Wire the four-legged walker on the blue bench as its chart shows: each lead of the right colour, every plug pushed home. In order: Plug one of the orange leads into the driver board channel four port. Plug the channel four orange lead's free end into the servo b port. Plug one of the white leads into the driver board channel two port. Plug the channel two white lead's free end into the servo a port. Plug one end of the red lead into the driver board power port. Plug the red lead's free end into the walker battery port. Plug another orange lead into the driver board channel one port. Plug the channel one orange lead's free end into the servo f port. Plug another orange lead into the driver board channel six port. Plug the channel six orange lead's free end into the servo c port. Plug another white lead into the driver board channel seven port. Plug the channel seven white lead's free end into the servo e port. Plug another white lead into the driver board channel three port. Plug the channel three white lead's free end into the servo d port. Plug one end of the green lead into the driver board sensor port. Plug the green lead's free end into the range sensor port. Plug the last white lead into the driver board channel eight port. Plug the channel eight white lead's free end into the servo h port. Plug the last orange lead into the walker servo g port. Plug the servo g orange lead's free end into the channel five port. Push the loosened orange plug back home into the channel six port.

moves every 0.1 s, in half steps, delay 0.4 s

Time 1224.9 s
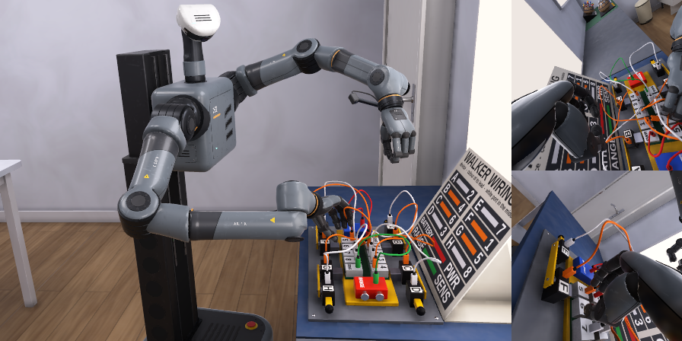C517 R548632538546588512544466583031t517523623i526570624m506570624r485570621e433598498 L587591546499600501479499598003t518468608i525439608m506456575r487460567e543528648

L497588478
L497574486
L498558490
L498542492500500500500
L500522496
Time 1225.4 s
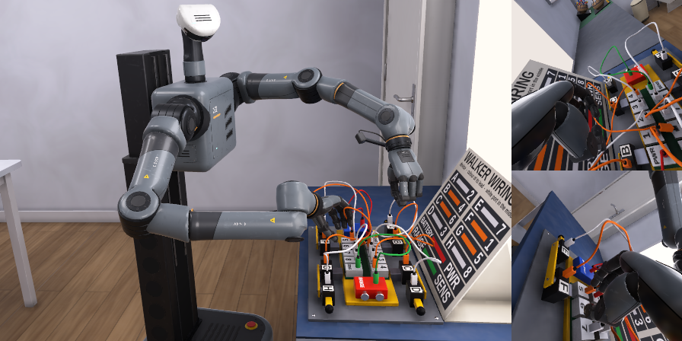C517 R549632538546588512544466583031t517523623i526570624m506570624r485570621e433598498 L588615532500600500482500598003t518468608i525439608m506456575r487460567e542550631

hold
L500500500
hold
hold
L504506500
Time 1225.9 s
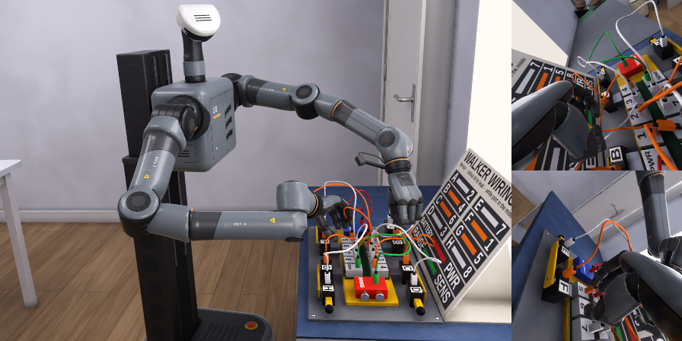C517 R549632538546588512544466583031t517523623i526570624m506570624r485570621e433598498 L588627530500600500482500598003t518468608i525439608m506456575r487460567e539561626

L508512500
L508518500
L506520500
L502518500
L500518500
L500514500
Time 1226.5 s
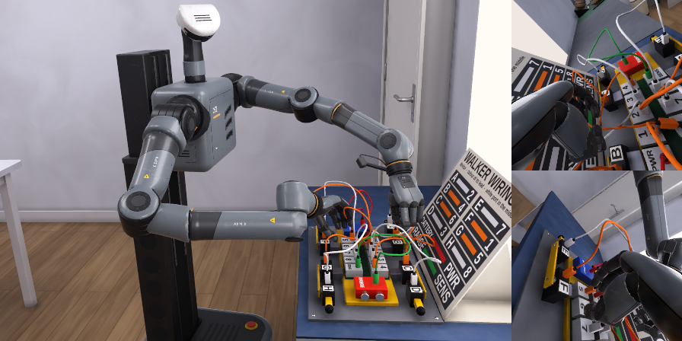C517 R549632539546588512544466583031t517523623i526570624m506570624r485570621e433598498 L589629530500600500482500598003t518468608i525439608m506456575r487460567e538563625

L500512500
hold
hold
hold
L500504502
